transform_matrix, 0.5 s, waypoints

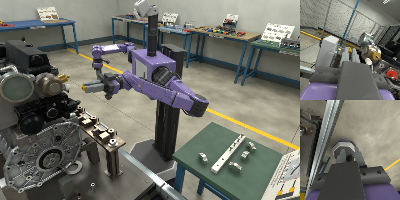R 319 -411 175, 0 0 -100, -50 -86 0, 30. L 542 425 485, 92 35 14, 31 -92 25, 11. Base. Camera 639 1138 823, -40 -77 -49, -90 44 3
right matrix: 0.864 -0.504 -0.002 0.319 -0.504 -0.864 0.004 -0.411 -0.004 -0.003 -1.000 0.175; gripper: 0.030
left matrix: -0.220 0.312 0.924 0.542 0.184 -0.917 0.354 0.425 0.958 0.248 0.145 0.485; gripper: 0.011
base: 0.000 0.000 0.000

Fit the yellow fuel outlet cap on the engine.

right matrix: 0.864 -0.504 -0.002 0.319 -0.504 -0.864 0.005 -0.411 -0.004 -0.004 -1.000 0.175
left matrix: -0.003 0.111 0.994 0.547 -0.002 -0.994 0.111 0.322 1.000 -0.001 0.003 0.501; gripper: 0.000
